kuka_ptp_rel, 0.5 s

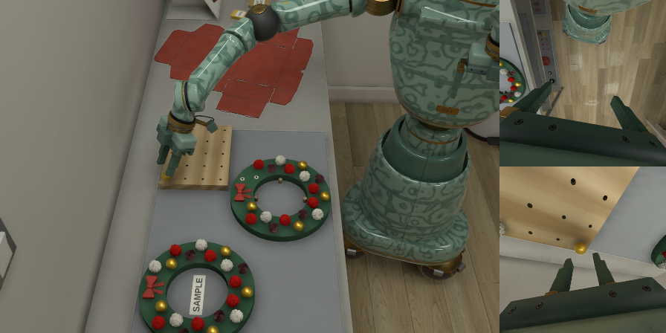R joints 70 67 -65 54 89 -68 49, 554 -675 82, 32 -27 -91, 65 76 0, 37. L joints 132 19 -94 118 149 -99 126, 348 28 312, 0 0 -100, 0 100 0, 110. Torso joints 260. Base. Camera 1393 -209 1105, -65 -19 -74, -28 96 0

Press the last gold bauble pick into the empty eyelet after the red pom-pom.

R: PTP_REL {A1 -1.33, A2 -1.19, A3 -0.01, A4 -2.00, A5 -0.45, A6 2.26, A7 -1.37}
L: PTP_REL {A1 -0.02, A2 -0.04, A3 -0.01, A4 -0.06, A5 0.00, A6 -0.02, A7 -0.02}
